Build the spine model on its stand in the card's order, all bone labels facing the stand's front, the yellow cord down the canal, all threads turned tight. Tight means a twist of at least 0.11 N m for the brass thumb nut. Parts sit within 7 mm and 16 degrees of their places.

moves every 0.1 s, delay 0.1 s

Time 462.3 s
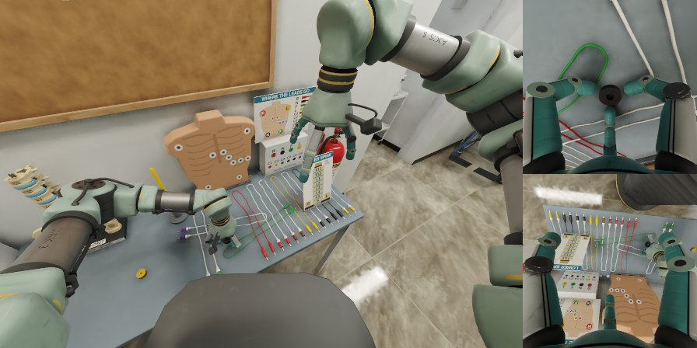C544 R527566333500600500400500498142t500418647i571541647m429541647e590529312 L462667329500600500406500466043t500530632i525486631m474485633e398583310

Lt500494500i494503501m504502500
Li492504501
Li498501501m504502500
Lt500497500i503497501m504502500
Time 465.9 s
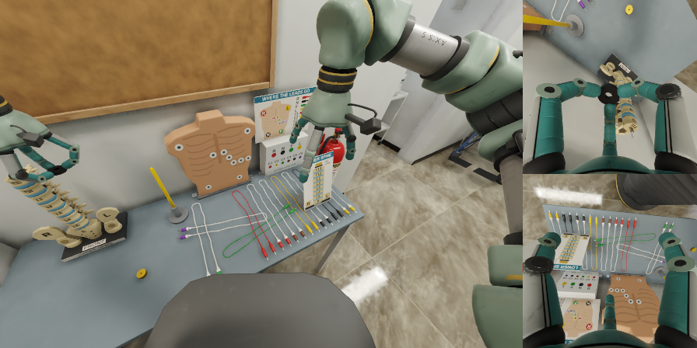C544 R527567333500600500400500498142t500418647i571541647m429541647e590529312 L365576331501600501516501401025t500521632i520489632m483491632e356538263

L425480499500475501500
L435487499500484502500i497501498
L452492499500492502500
L472495499
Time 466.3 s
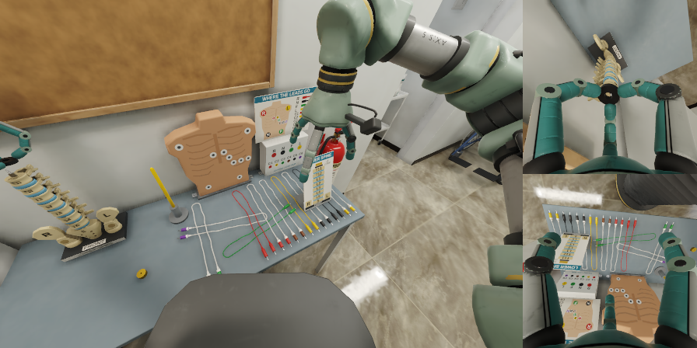C544 R527567333500600500400500498142t500418647i571541647m429541647e590529312 L342570331501600500543500409025t500521632i519488632m483491632e358534265

L488497499500499502500
Lm503501499
L501498499
Li497503499
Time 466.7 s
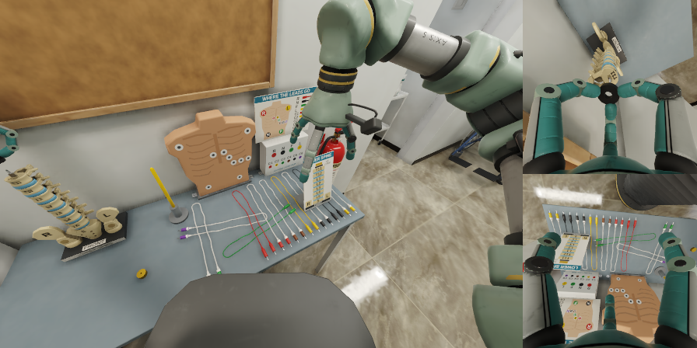C544 R527567333500600500400500498142t500418647i571541647m429541647e590529311 L337570331500600500544500410025t500521632i519488632m483492632e359533267

Li497503498m503500498
L501500498504500497500
L501502497507500493500
L501507496511500489500
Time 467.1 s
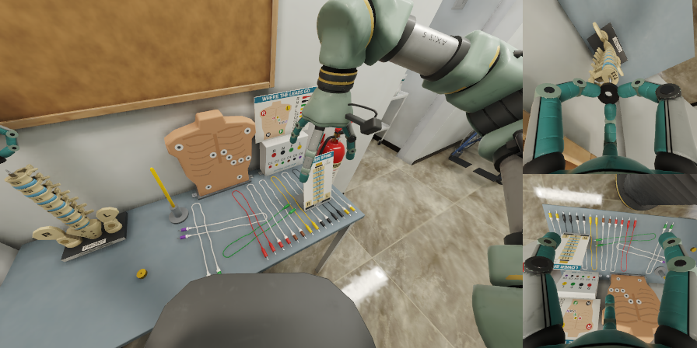C544 R527567333500600500400500498142t500418647i571541647m429541647e590529311 L337570331501600502544501410025t500521632i520488632m484491632e359533266

L501511496512499488500m503501499
L501514496510499491500t500497498i496503497
L501515497
L501514498
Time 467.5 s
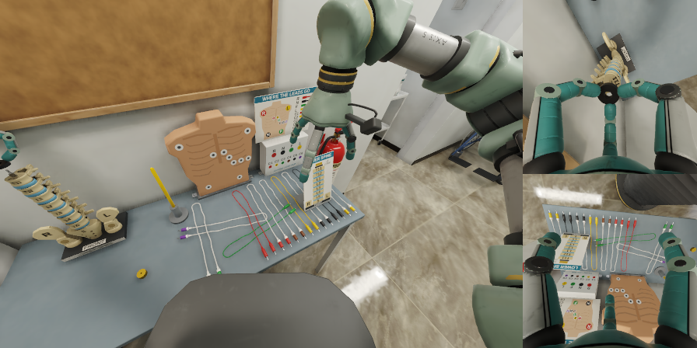C544 R527566333500600500400500498142t500418647i571541647m429541647e591529312 L337574330512598513545506411025t500520632i520488632m484491632e356539261

L502512499501500499500
L502511499
L502510499
L501511498
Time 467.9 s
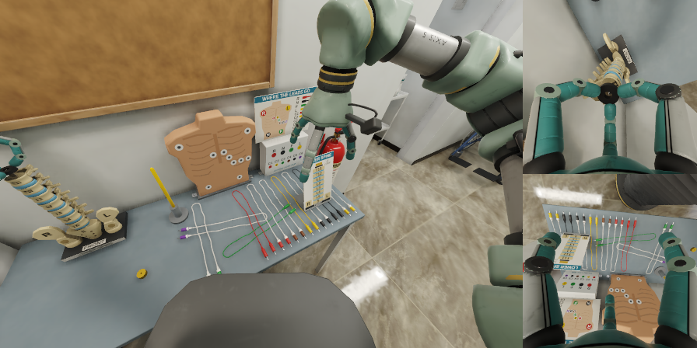C544 R527567333500600500400500498142t500418647i571541647m429541647e590529311 L338578330514598514545507411025t500520632i520488632m484491632e354542259

L501510498
L501508498
L501504499i495504497m505501498
hold
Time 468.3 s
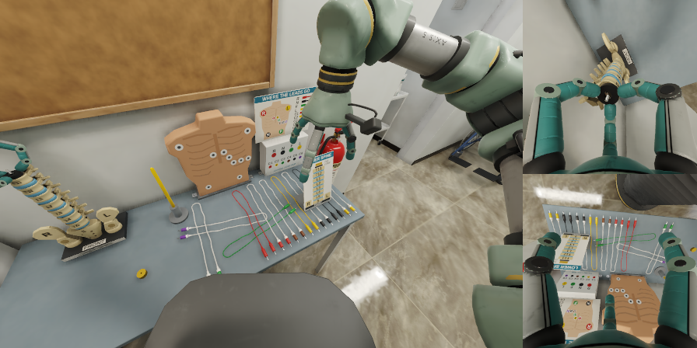C544 R527567333500600500400500498142t500418647i571541647m429541647e590529312 L338582330514598515545507411025t500521632i520488632m484491632e354544258

hold
Li496503498m504501499
Lt500499499i498501499m501500499
Lt500501500i501500500m499500500
Lt500502500i502499500m498499500
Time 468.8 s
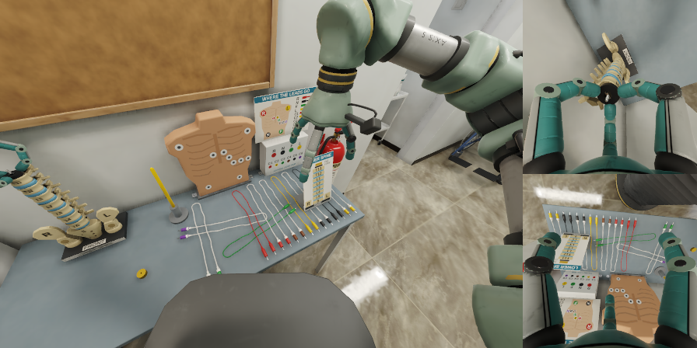C544 R527567333500600500400500498142t500418647i571541647m429541647e590529312 L337582331514598515545507411026t500521632i520488632m484491631e354544258

Lt500504500i503498500m496498500
Lt500505500i504497500m495497501
Lt500505501i505497501m491494502
Lt500504501i502499501m491494503
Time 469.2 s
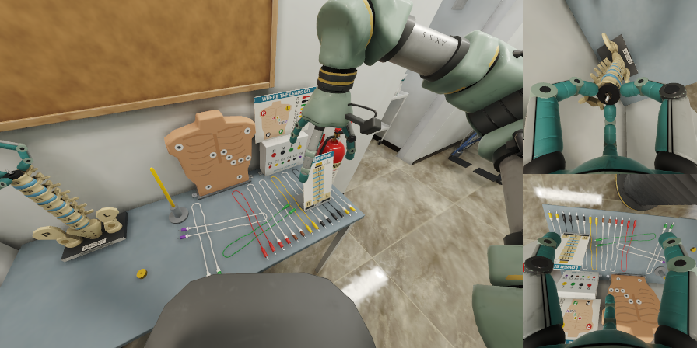C544 R527567333500600500400500498142t500418647i571541647m429541647e590529312 L337582330514598515545507411033t500525632i524486632m482490630e354544258

Lm491494503
Lm497498501
Lm501500500
hold
L502496498
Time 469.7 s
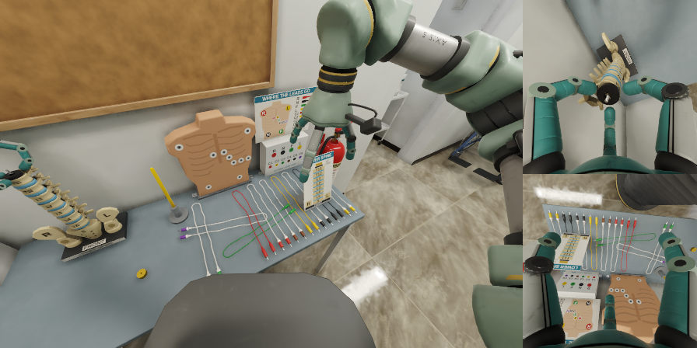C544 R527567333500600500400500498142t500418647i571541647m429541647e591529311 L337582330514598514545507411042t500528633i525486633m474485633e354544258

L502485498m501501500
L503477495500501501500
L511489483500505502500
L521512467500510503500
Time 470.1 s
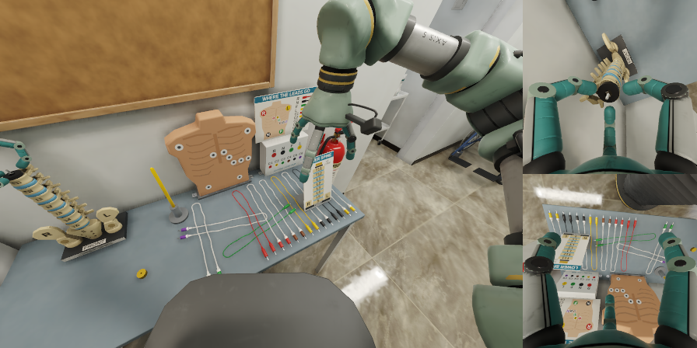C544 R527567333500600500400500498142t500418647i571541647m429541647e591529312 L338579330514598515545507411041t500528633i525486633m475486633e354543258

L528535454500518505500
L531548448500527506500
L534554448499536508500
L536557452498542508500
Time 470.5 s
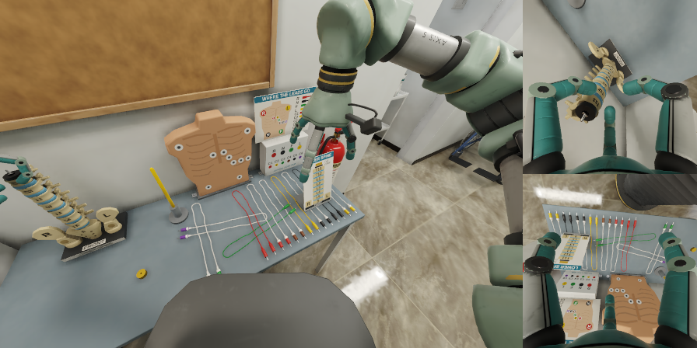C544 R527566333500600500400500498142t500418647i571541647m429541647e590529312 L344586319511599513530509405041t500528633i525486633m475486633e350551245

L538557458497547509500
L540557465497549508500e501520473
L541557472497551507500e502517482
L543557478497551506500
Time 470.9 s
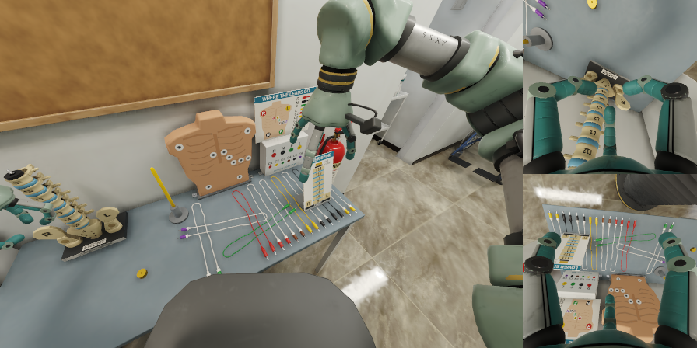C544 R527566333500600500400500498142t500418647i571541647m429541647e590529312 L355605305505600506482507402041t500528633i525486633m475486633e349560232

L545558483497551505500
L548560487498551504500
L551562490498548502500
L552562494499545501500
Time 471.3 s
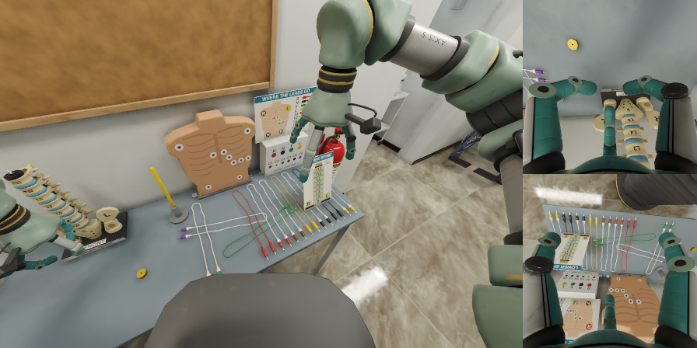C544 R527566333500600500400500498142t500418647i571541647m429541647e590529312 L368624299500600501432501427041t500528633i525486633m475486633e349562231

L552561497500538500500
Re498500501 L551559499500531499500e504498552
L546552500500521499500e506504550
L539543501500513499500
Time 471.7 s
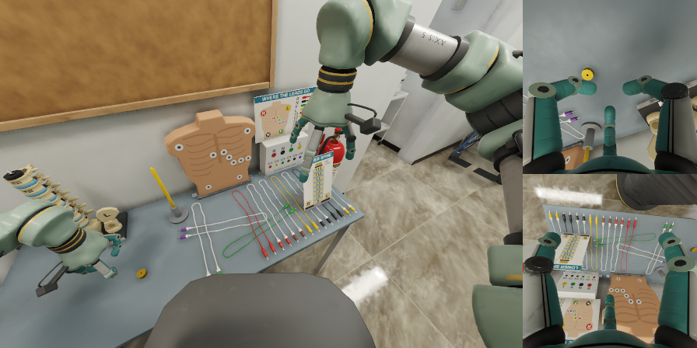C544 R527567333500600500400500498142t500418647i571541647m429541647e590529312 L384644298499600500407499464041t500528633i525486633m475486633e350560242

L528529501
hold
hold
hold
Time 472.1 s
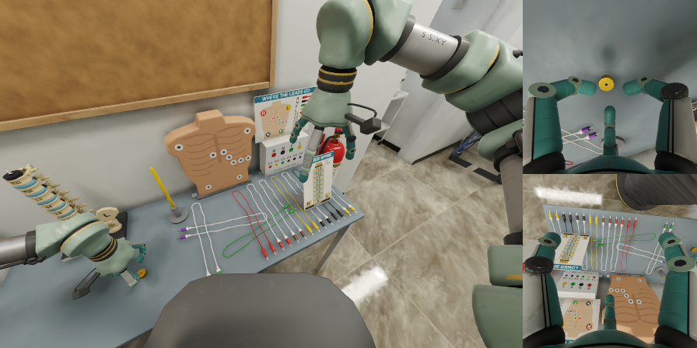C544 R527566333500600500400500498142t500418647i571541647m429541647e590529311 L394656298500600500403500475041t500528633i525486633m475486633e352562254

hold
hold
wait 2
L501498500
hold
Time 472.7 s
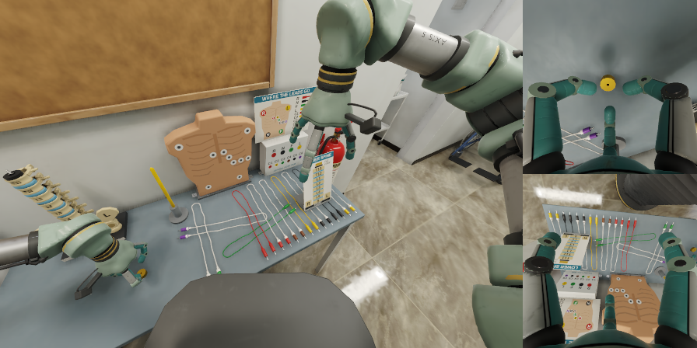C544 R527566333500600500400500498142t500418647i571541647m429541647e590529312 L394656299500600500403500475041t500528633i525486633m475486633e352562254

hold
L503511500t500499500i499500500
L505524500
L505531500
L503528500
L502518499
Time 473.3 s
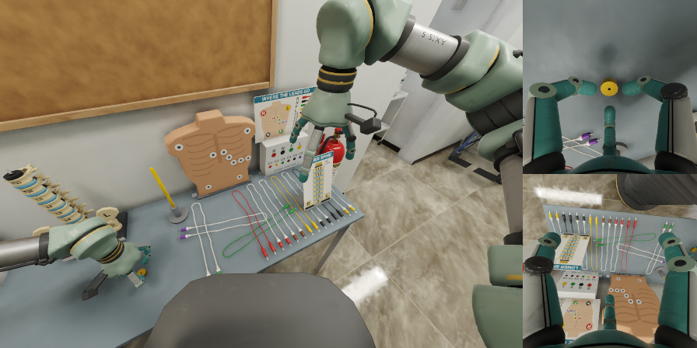C544 R527566333500600500400500498142t500418647i571541647m429541647e590529312 L395662299500600500403500475040t500528633i524486633m475486633e353564258

hold
L501502499501500500500
hold
hold
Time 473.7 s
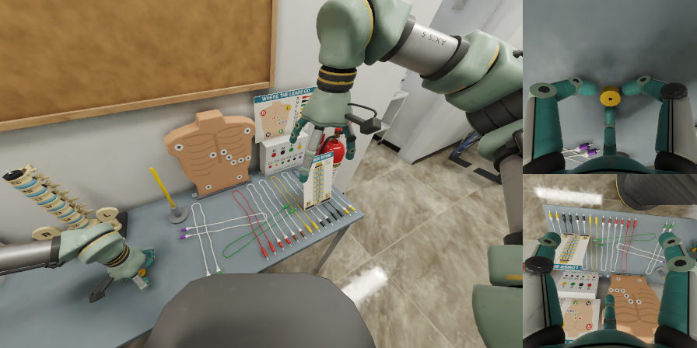C544 R527566333500600500400500498142t500418647i571541647m429541647e590529312 L396666299500600500403500475040t500528633i524486633m475486633e354566260

hold
Lt500492500i493505500m508504500
Lt500498499i497502498m503502498
Lt500494497i491506495m509505495
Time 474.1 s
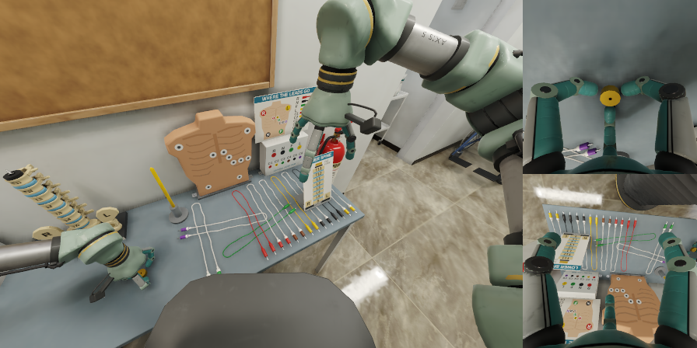C544 R527566333500600500400500498142t500418647i571541647m429541647e590529312 L396666299500600500403500475033t500524633i521488633m478487633e354566260

Lt500489494i485509490m515509490
Lt500485492i482510487m518511487
Lt500502501i501499502m499499502
Lt500497498i494504498m506503498
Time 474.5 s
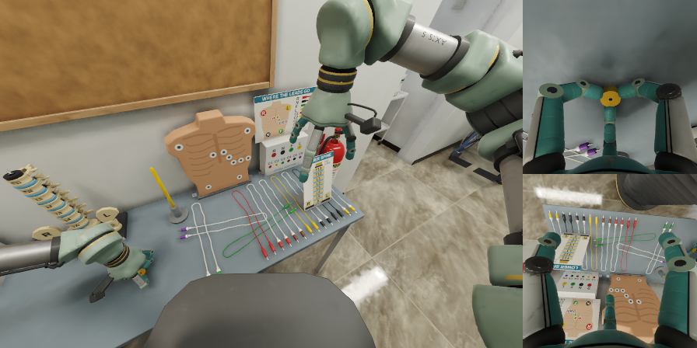C544 R527566333500600500400500498142t500418647i571541647m429541647e590529312 L396666299500600500403500474022t500520631i516491629m484491629e354566260

Lt500491495i487508492m513507492
L500491499t500488493i484509488m516509489
L499478500500499500500
L493460503500497500500
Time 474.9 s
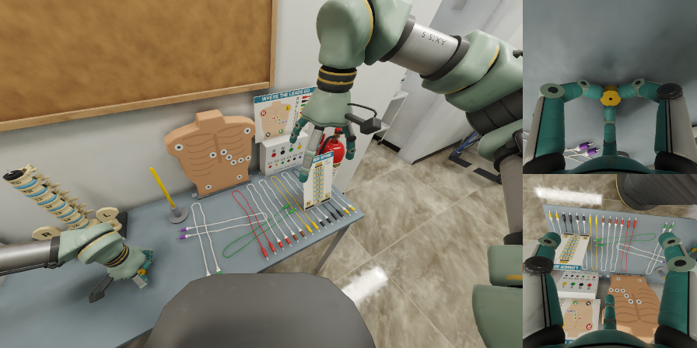C544 R527566333500600500400500498142t500418647i571541647m429541647e590529312 L395666299500600500403500474022t500521631i516491630m484491630e353566260

L485443508500492500500
L476431512500485500500
L471424515500478500500
L469422516500470500500
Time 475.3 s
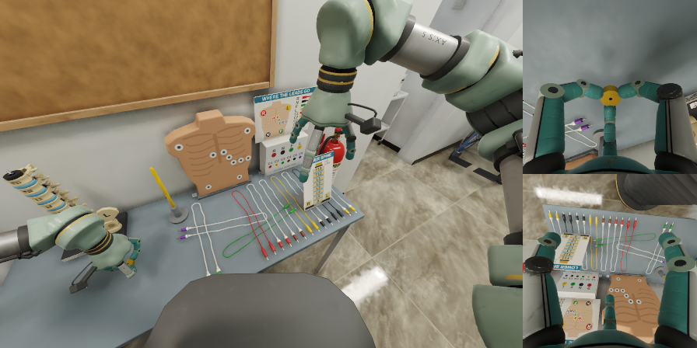C544 R527566333500600500400500498142t500418647i571541647m429541647e590529312 L390649302500600501406500465022t500521631i516491630m484491630e351562252

L468422517500463500500
L467422517500457500500
L467422517500453500500
L467422518500450500500
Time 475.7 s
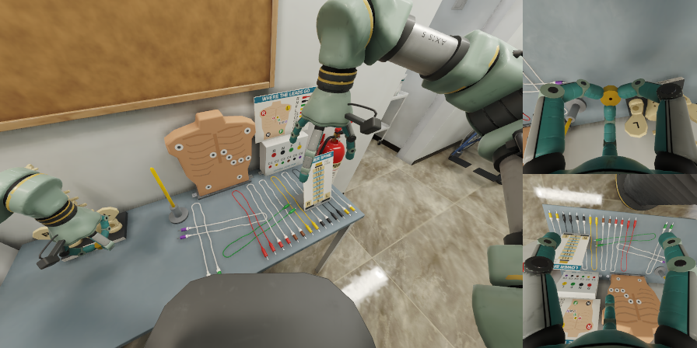C544 R527566333500600500400500498142t500418647i571541647m429541647e590529312 L380625308500600501427500431022t500521631i516491630m484491630e350558244

L466423518500449500500
L464424519499449500500e504481517
L463425520499450500500e505476523
L460427522500453500500e507471528
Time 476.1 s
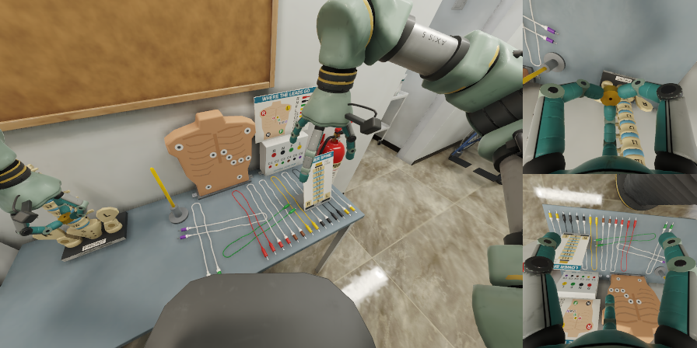C544 R527567333500600500400500498142t500418647i571541647m429541647e590529312 L368601314500600501474500403022t500521631i516491630m484491630e350554246

L457430523500457500500
L452435525500463500500
L447442528500470501500
L447454528500478501500e520460541
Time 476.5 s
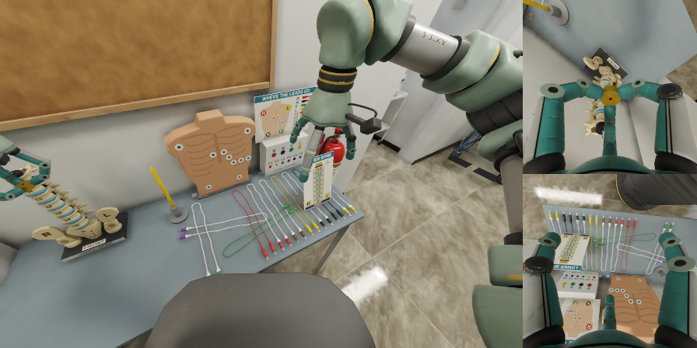C544 R527566333500600500400500498142t500418647i571541647m429541647e590529312 L354579322501600500521500402022t500521631i516491630m484491630e352545253

L452468525500486501500e521465540
L463481518
L478490510500497502500
hold
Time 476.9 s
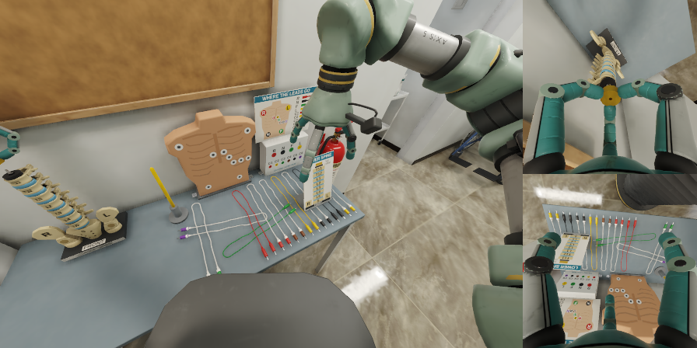C544 R527566333500600500400500498142t500418647i571541647m429541647e590529311 L339569330501600500537500407022t500521631i516491630m484491630e358534265

hold
L500498499
hold
hold
L501509500499501500500
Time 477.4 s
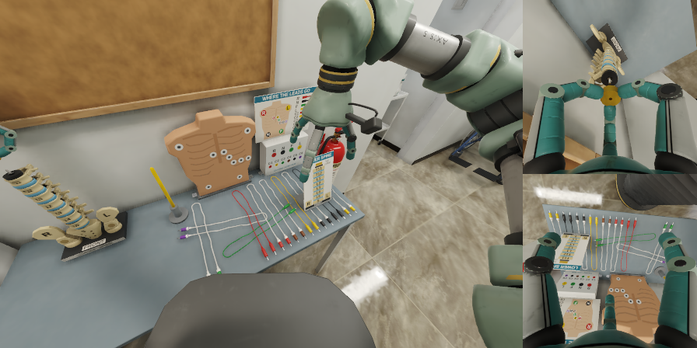C544 R527566333500600500400500498142t500418647i571541647m429541647e590529311 L338569331500600500537500407022t500521631i516491630m484491630e360533267

L501519500498501500500
L501523499
L501519499
L501514499
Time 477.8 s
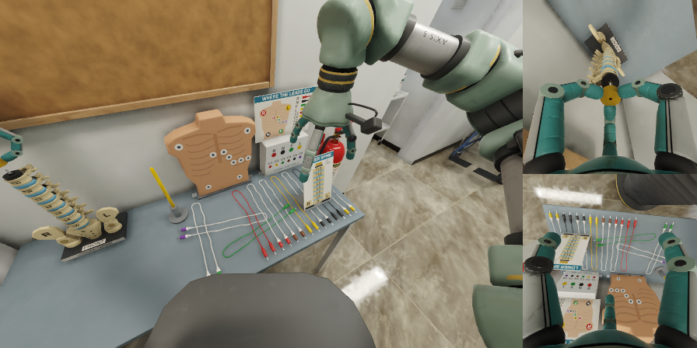C544 R527566333500600500400500498142t500418647i571541647m429541647e590529311 L337574331500600498536499407022t500521631i516491630m484491630e359535267

L501511498
hold
L501508498
hold
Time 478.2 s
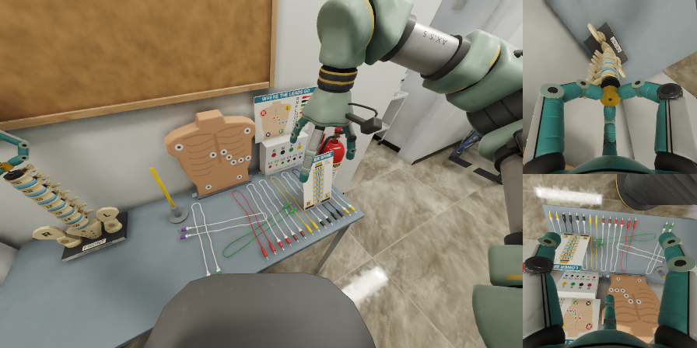C544 R527566333500600500400500498142t500418647i571541647m429541647e590529312 L337576332499600499536499407022t500520630i516490630m484491630e358537267

hold
hold
L501504499
L501500499
L501497498
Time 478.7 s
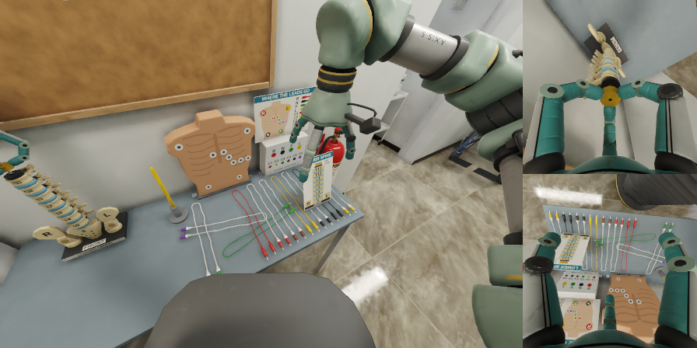C544 R526566333500600500400500498142t500418647i571541647m429541647e590529312 L337576332500600499536499407022t500520630i516490629m484491629e358537268

L501495498
L501495498
L502495498
hold
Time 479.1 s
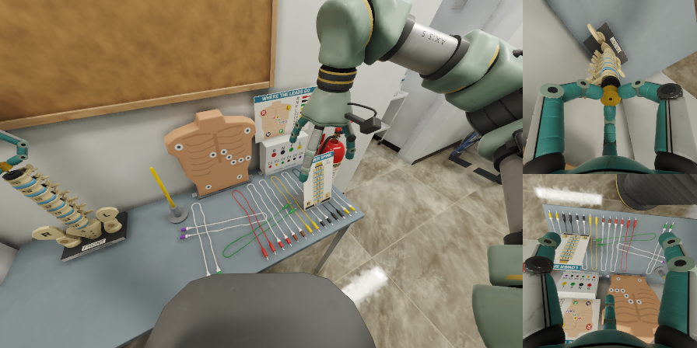C544 R527566333500600500400500498142t500418647i571541647m429541647e590529311 L337576331500600498536498407022t500520631i516491630m484491630e359536267

L502496498
hold
hold
L501499498
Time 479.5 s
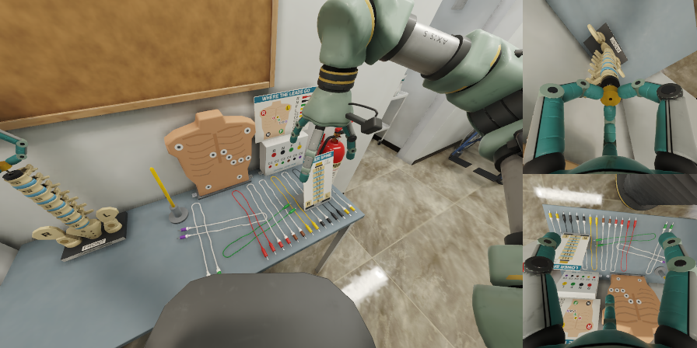C544 R527566333500600500400500498142t500418647i571541647m429541647e590529311 L337575331500600498536498407022t500520631i516491630m484491630e359536267

L501500498
hold
hold
L502499498
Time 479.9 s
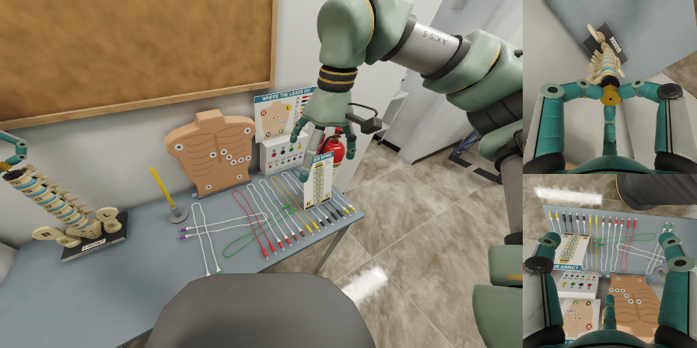C544 R527566333500600500400500498142t500418647i571541647m429541647e590529311 L337576331500600498536498407022t500520631i516491630m484491630e359536267

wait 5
L502497497
hold
hold
L502498498
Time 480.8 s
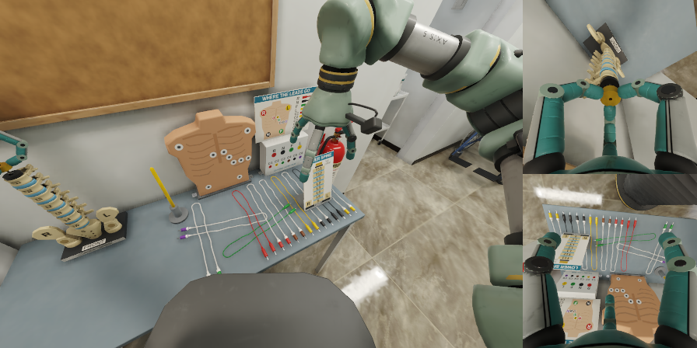C544 R527566333500600500400500498142t500418647i571541647m429541647e590529311 L337576331500600498536498407022t500520631i516491630m484491630e358536266

hold
L502498499
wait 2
L502498499
L501499500
hold
L501499499
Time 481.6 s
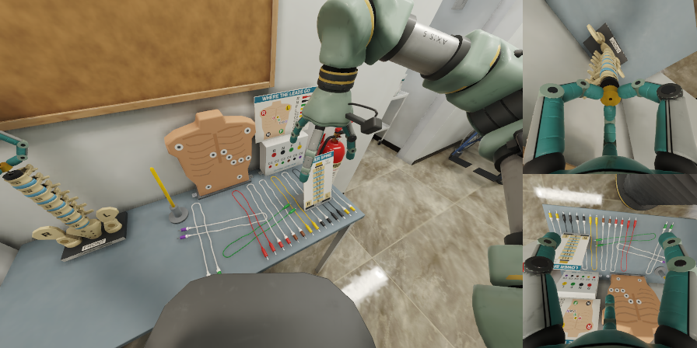C544 R527566333500600500400500498142t500418647i571541647m429541647e590529311 L338576331500600498536498407022t500520631i516491630m484491630e358537267

L502499499
L502500498
hold
L501500498
hold
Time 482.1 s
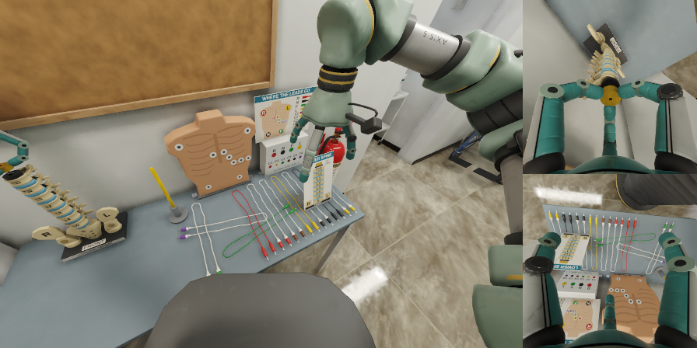C544 R527566333500600500400500498142t500418647i571541647m429541647e590529311 L338577331500600498536498407022t500520631i516491630m484491630e358537267

hold
hold
L502500499
L502502499
L502504499
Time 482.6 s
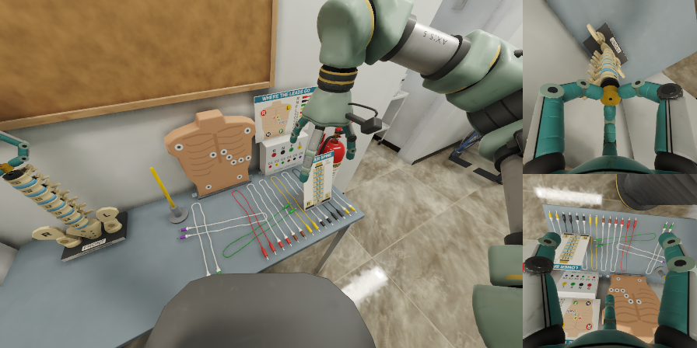C544 R527566333500600500400500498142t500418647i571541647m429541647e590529311 L338577331500600498536498407022t500520631i516491630m484491630e358537267

L501504498
hold
hold
hold
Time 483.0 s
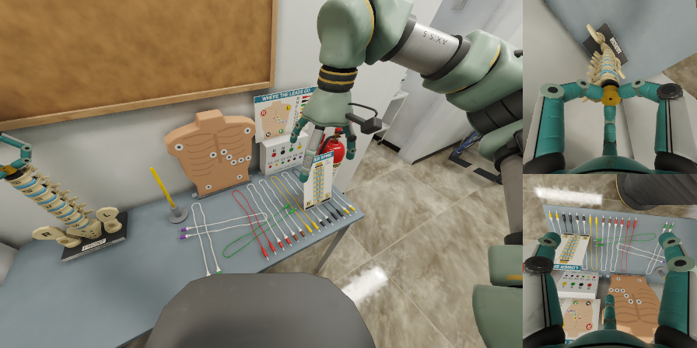C544 R527566333500600500400500498142t500418647i571541647m429541647e590529312 L338578331500600498536499407022t500521631i516491630m484491630e358538266

L502499498501501499500t500489493i485508490m514508490
L502499498502505499500t500490493i486507491m513508491
L502499498502523499500t500491494i487507492m512507492
L502499498501544500500i488506492m511507492
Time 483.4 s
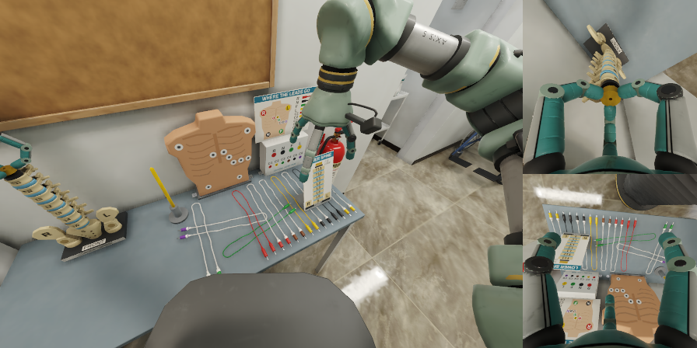C544 R527566333500600500400500498142t500418647i571541647m429541647e590529311 L338578331500600499533499406022t500521631i516491630m484491630e357538266

L502499498500560500500t500492495i488506493m511506493
L502499498500568500500
L502499498500571500500i489506493
L502499498500571500500m511506493
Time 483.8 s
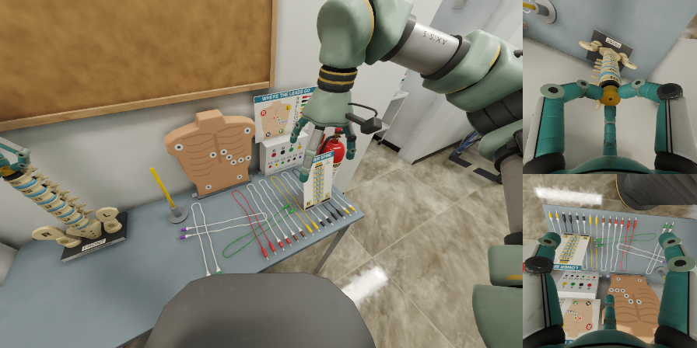C544 R527566333500600500400500498142t500418647i571541647m429541647e590529311 L338578331500600500473500404022t500521631i516491630m484491630e357537265

L501499498500572500500
L501499498500571500500
L501499498500571500500
L501499498500571500500
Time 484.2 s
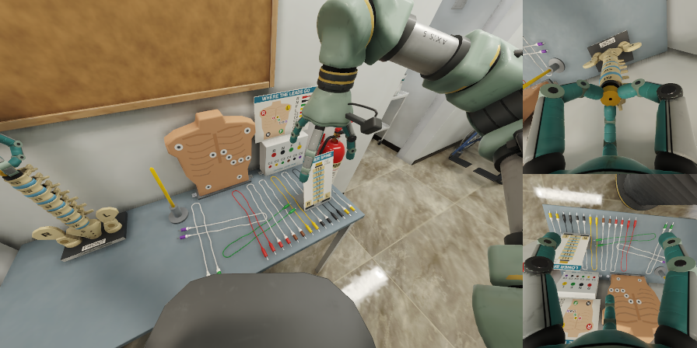C544 R527566333500600500400500498142t500418647i571541647m429541647e590529311 L338578331500600499413500450022t500520631i516491630m484491630e358536265

L500499498500572500500
L500499498500572500500
L500498498500572500500
L500498498501571500500
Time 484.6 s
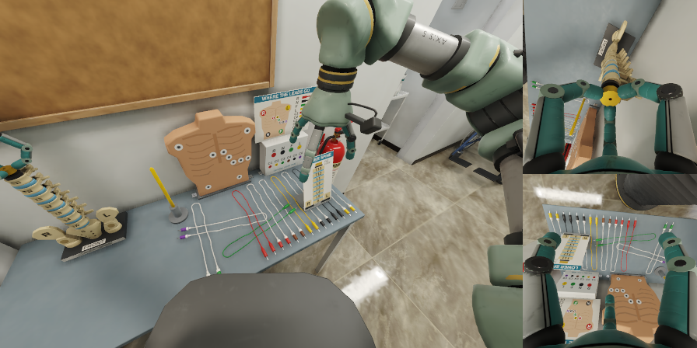C544 R527566333500600500400500498142t500418647i571541647m429541647e590529312 L338578331500600499403500526022t500520631i516490630m484491630e358534265

L500498499501571500500
L500498499501568500500e501500502
L500498499500550501500
L500499499500529501500
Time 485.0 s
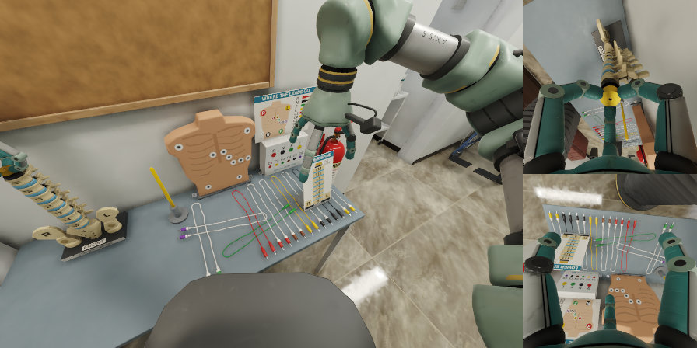C544 R527566333500600500400500498142t500418647i571541647m429541647e590529312 L338578331500600500447500585022t500520631i516490630m484491630e358533264

hold
Lt500493495i490507493
Lm511505493
hold
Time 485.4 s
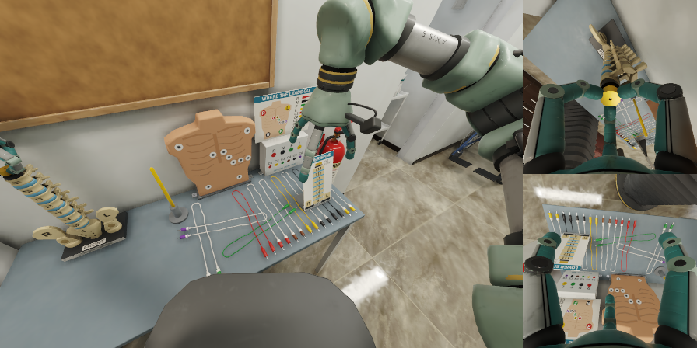C544 R527566333500600500400500498142t500418647i571541647m429541647e590529312 L338578331499600500463500593022t500520631i516490630m484491630e358534264

Lt500496498i495504497m506503497
L501499500500498500500t500500501i499500500m500501500
L501499500500485500500t500502500i501499500m499500500
L501499500500462500500t500503500i502499500m498499500
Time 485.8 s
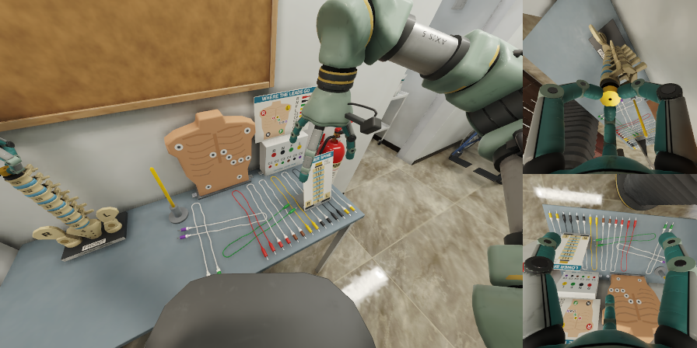C544 R527566333500600500400500498142t500418647i571541647m429541647e590529312 L338578331499600500462500593023t500521631i516490631m483491630e358534264

L501499499500442500500t500503500i502499500m498499500
L502498499501429500500t500502500
L502498498500425500500
L503497498500424500500
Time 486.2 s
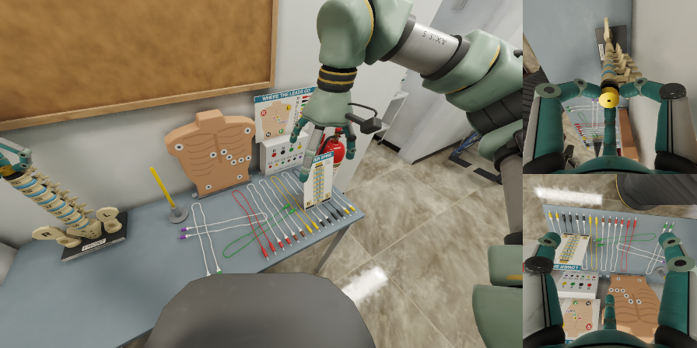C544 R527566333500600500400500498142t500418647i571541647m429541647e590529311 L338579331500600500417500556029t500524631i519489631m481489631e358535264

L502498498500424500500i501500500m499499500
L501498499500423500500t500501501i502499501m498499501
L501499499500423500500
L501498499500423500500t500501501i502499501m498499501
